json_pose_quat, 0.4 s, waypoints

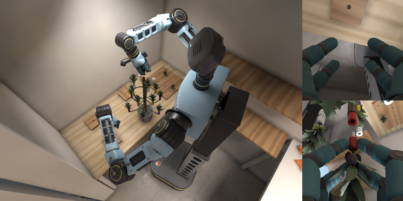R 359 -54 533, -32 -27 -91, 65 -76 0, 7, tips 19 -11 131, 19 13 131, -19 6 128, -19 -7 129. L 430 245 244, 0 0 -100, 0 -100 0, 39, tips 19 28 131, 19 -28 131, -19 -28 131, -19 28 131. Base. Camera 16 495 1201, 27 -49 -83, -87 -50 1
{"right": {"position": [0.359, -0.054, 0.533], "rotation": [0.074, 0.916, 0.338, -0.204], "gripper": 0.007, "thumb": [0.019, -0.011, 0.131], "index": [0.019, 0.013, 0.131], "middle": [-0.019, 0.006, 0.128], "ring": [-0.019, -0.007, 0.129]}, "left": {"position": [0.430, 0.245, 0.244], "rotation": [0.001, 1.000, 0.000, -0.001], "gripper": 0.039, "thumb": [0.019, 0.028, 0.131], "index": [0.019, -0.028, 0.131], "middle": [-0.019, -0.028, 0.131], "ring": [-0.019, 0.028, 0.131]}, "base": [0.000, 0.000, 0.000]}

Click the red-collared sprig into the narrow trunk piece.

{"right": {"position": [0.360, -0.051, 0.509], "gripper": 0.000, "thumb": [0.019, -0.002, 0.127], "index": [0.019, -0.001, 0.125], "middle": [-0.019, -0.002, 0.124], "ring": [-0.019, 0.002, 0.125]}, "left": {"rotation": [0.000, 1.000, 0.000, -0.001], "index": [0.019, -0.028, 0.132], "middle": [-0.019, -0.028, 0.132]}}
